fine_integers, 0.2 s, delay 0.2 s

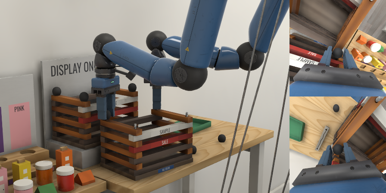R 454 29 978, 0 0 -100, -66 75 0, 38. L 476 253 979, 0 0 -100, -23 97 0, 38. Base. Camera -595 1233 1323, 66 -72 -19, -74 -68 -1
45429,2857,97797,-11034,29398,-11,3821,47598,25318,97885,-3695,31176,26,3772,0,0,0

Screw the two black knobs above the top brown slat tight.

45464,2863,97901,-23344,21009,14,3820,47641,25326,97931,-17647,25984,48,3772,-3,-4,1
